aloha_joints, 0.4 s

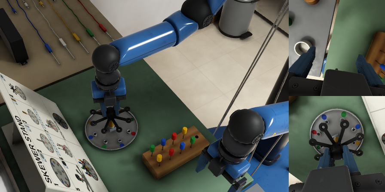R joints 0 37 58 0 -95 -64, 646 -213 102, 0 0 -100, 90 -44 0, 28. L joints -7 17 95 -1 -102 7, 563 160 131, 17 0 -99, 0 -100 0, 94. Torso joints 801. Base. Camera 970 361 954, -40 -50 -77, -80 59 3
[-0.125, 0.291, 1.658, -0.024, -1.779, 0.118, 1.00, -0.005, 0.642, 1.009, 0.001, -1.653, -1.112, 0.30, 0.801, 0.000, 0.000, 0.000]

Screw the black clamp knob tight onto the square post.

[-0.125, 0.294, 1.653, -0.023, -1.778, 0.118, 1.00, -0.005, 0.647, 0.984, 0.001, -1.632, -0.377, 0.00, 0.801, 0.000, 0.000, 0.000]
